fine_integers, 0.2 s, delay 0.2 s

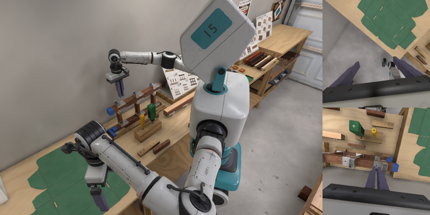R 625 -147 289, 0 -1 -100, 48 88 -1, 8. L 346 455 383, 0 0 -100, 33 -94 0, 128. Base. Camera 63 718 1020, 25 -72 -64, -95 -32 -1
62469,-14737,28882,7708,30452,-147,791,34553,45485,38330,-30937,-5312,-39,12800,0,0,0

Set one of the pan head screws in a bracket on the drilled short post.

62757,-14834,26107,7788,30586,-1296,4,34570,45493,38317,-30939,-5311,-35,12800,-1,1,2
